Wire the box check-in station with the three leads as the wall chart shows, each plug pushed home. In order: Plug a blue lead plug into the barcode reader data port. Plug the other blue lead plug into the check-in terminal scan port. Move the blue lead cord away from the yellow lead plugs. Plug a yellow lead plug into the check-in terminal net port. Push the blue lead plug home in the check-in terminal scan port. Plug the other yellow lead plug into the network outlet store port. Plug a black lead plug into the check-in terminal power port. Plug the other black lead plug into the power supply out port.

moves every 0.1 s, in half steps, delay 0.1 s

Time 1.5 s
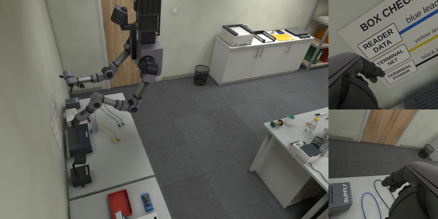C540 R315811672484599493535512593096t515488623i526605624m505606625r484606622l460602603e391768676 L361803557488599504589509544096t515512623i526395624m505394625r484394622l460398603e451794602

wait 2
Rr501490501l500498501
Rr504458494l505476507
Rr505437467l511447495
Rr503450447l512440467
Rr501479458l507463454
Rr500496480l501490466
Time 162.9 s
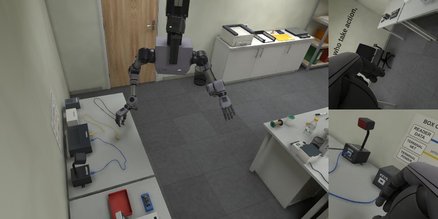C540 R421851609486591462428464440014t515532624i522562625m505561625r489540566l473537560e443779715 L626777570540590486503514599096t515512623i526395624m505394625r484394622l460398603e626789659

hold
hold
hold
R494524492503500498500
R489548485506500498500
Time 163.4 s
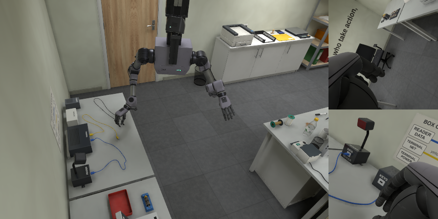C540 R421851609486591462428464440014t515532624i522562625m505561625r489540566l473537560e443779714 L626777570541590486503514599096t515512623i526395624m505394625r484394622l460398603e626789658

R485560479506502498500
R484562482508502497500
R485554483508502497500
R488542487
R494524492503500498500
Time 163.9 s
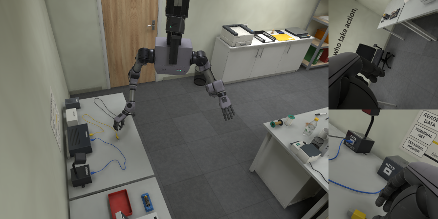C540 R418865605488594467427470439014t515532624i522562625m505561625r489540566l473537560e444786705 L626777570541590486503514599096t515512623i526395624m505394625r484394622l460398603e626789658

hold
hold
hold
R505510489503504510500
R508520477505506521500
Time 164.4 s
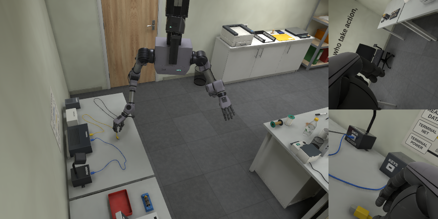C540 R417868604489594469426471439014t515532624i522562625m505561625r489540566l473537560e444788703 L626777570541590486503514599096t515512623i526395624m505394625r484394622l460398603e626789658

R513528471506506522500
R510530476505506521500
R503528488501504514500
R501524494499502508500
R500514500498500504500
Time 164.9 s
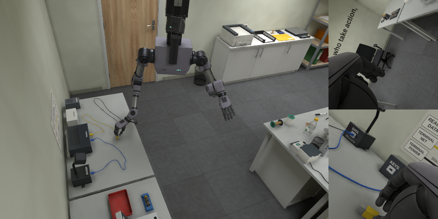C540 R418875599472592473429461441014t515532624i522562625m505561625r489540566l473537560e453794693 L626777570541590486503514599096t515512623i526395624m505394625r484394622l460398603e625789658

hold
hold
R500500500
hold
R500502500
R500504500
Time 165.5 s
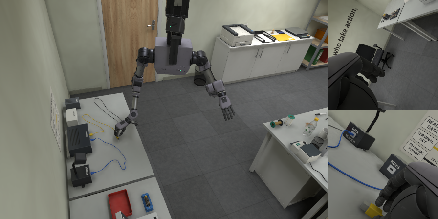C540 R418877599470591472430459442014t515532624i522562625m505561625r489540566l473537560e453795691 L626777570541590486503514599096t515512623i526395624m505394625r484394622l460398603e626789658

R500506500
R500506500
R500508500
R500500500
hold
